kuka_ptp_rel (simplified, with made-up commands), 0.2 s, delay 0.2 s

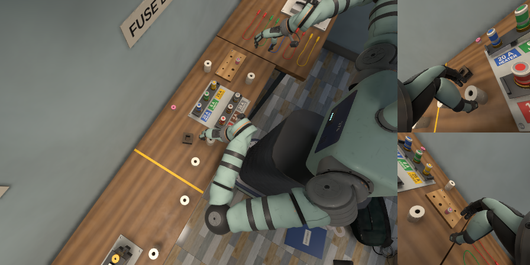R joints 43 95 -43 134 76 -63 73, 426 -299 151, 0 0 -100, 99 16 0, 47, tips 12 10 105, 18 69 106, 3 69 106. L joints 52 51 -59 130 76 -132 146, 424 171 69, 0 0 -100, -92 -39 0, 47, tips 13 -10 104, 18 -69 105, 3 -69 105. Torso joints 251. Base. Camera 370 397 860, 14 -27 -95, -86 -51 2

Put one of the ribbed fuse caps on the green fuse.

R: GRIP(47.0)
L: PTP_REL {A1 -1.11, A2 -0.39, A3 -0.68, A4 -0.96, A5 -2.84, A6 1.92, A7 -1.34}
L: GRIP(38.6)
L: SET_thumb({thumb_x 0.0, thumb_y -4.7, thumb_z 0.0})
L: SET_index({index_x 0.0, index_y 5.1, index_z 0.2})
L: SET_middle({middle_x 0.0, middle_y 5.0, middle_z 0.0})
